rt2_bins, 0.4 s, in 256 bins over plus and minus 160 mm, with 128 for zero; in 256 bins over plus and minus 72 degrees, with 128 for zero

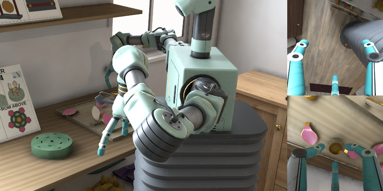R 241 -771 86, 0 0 -100, 81 59 0, 61, tips 0 -39 146, 33 20 147, -33 20 147. L 270 265 289, 0 0 -100, 0 -100 0, 142, tips 0 82 147, 71 -41 147, -71 -41 147. Base. Camera 371 1390 862, -11 -93 -35, -99 10 6

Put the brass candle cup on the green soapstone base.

0 129 128 127 128 128 128 145 128 128 128 128 128 128 128 128 128 128 128 128 128 128 128 0 128 128 128 128 128 128 128 128 128 128 128 128
